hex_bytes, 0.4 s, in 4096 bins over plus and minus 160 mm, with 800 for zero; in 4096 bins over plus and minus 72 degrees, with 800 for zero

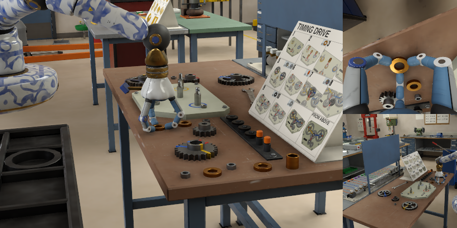R -47 453 1406, -1 100 0, 62 1 78, 36, tips 0 -27 132, 22 13 132, -21 13 132. Base. Camera 452, -1 28 96, 100 3 0

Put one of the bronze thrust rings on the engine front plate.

815816778800800800DCC80081D7F27D07E77E482C7E67F2800800800
